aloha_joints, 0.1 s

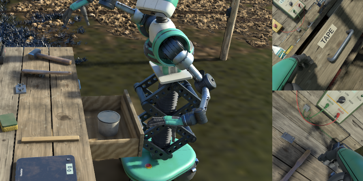R joints 121 12 -71 80 -109 102 -117, 539 33 1175, 0 0 -100, 100 0 0, 96, tips 15 -12 123, 21 106 124, 4 106 125, -13 107 122, -28 104 102. L joints -37 -1 72 113 107 -81 -95, 156 483 767, 46 -1 -89, -81 42 -42, 96, tips 14 27 114, 22 -122 114, 4 -122 115, -13 -122 112, -28 -116 93. Torso joints 197. Camera 699 1973 1859, -23 -85 -48, -97 21 9
[-0.653, -0.023, 1.252, 1.980, 1.859, -1.409, -1.651, 1.00, 0.014, 0.027, 0.114, 0.022, -0.122, 0.114, 0.004, -0.122, 0.115, -0.013, -0.122, 0.112, -0.028, -0.116, 0.093, 2.107, 0.216, -1.233, 1.398, -1.906, 1.779, -2.043, 1.00, 0.015, -0.012, 0.123, 0.021, 0.106, 0.124, 0.004, 0.106, 0.125, -0.013, 0.107, 0.122, -0.028, 0.104, 0.102, 0.197]

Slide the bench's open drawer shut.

[-0.639, -0.019, 1.199, 1.923, 1.831, -1.381, -1.707, 1.00, 0.014, 0.028, 0.114, 0.022, -0.122, 0.114, 0.004, -0.123, 0.115, -0.013, -0.123, 0.112, -0.029, -0.118, 0.091, 2.105, 0.217, -1.234, 1.400, -1.907, 1.778, -2.042, 1.00, 0.015, -0.012, 0.123, 0.021, 0.106, 0.124, 0.004, 0.106, 0.125, -0.013, 0.107, 0.122, -0.028, 0.104, 0.102, 0.198]
